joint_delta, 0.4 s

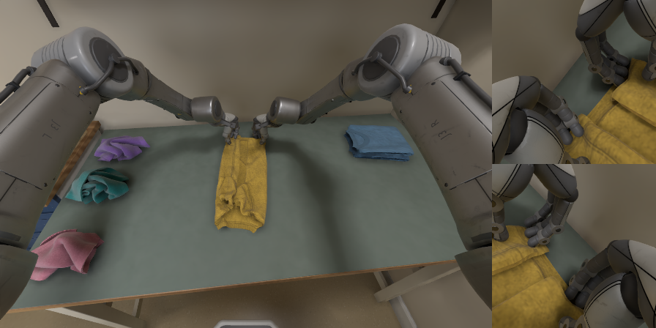R joints 101 25 -146 65 -7 3 158, 799 -58 796, 3 1 -100, 92 38 4, 21, tips 17 37 132, 25 74 135, 7 74 135, -11 74 132. L joints 100 26 -144 63 -15 5 164, 803 62 798, 3 -1 -100, -92 39 -4, 24, tips 16 -33 133, 24 -73 135, 6 -73 135, -12 -75 131. Torso joints 642. Base. Head 0 46. Camera 136 0 1342, 69 0 -72, 0 -100 0

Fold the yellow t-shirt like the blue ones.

R496499500499499500499509t498493502i500498500m500499500r500497499 L497498500497500503499513t498511502i501498500m500498500r500502500 B500500500
